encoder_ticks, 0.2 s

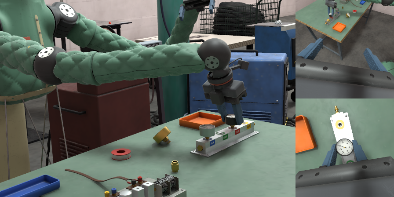R joints 80 12 -58 34 -101 86 -62, 1113 -124 915, 7 37 -93, 98 -18 0, 41. L joints 42 47 -3 112 99 -87 144, 730 347 1167, 36 -79 -49, -93 -29 -21, 110. Torso joints 595. Camera 1709 -1351 1316, -57 79 -24, 82 58 -4
2959,2181,1388,2434,897,3031,1347,41,2527,2582,2015,3322,3175,1059,3686,110,595

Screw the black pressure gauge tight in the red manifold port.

2945,2204,1382,2494,878,3002,1484,33,2527,2582,2015,3322,3175,1059,3686,110,595
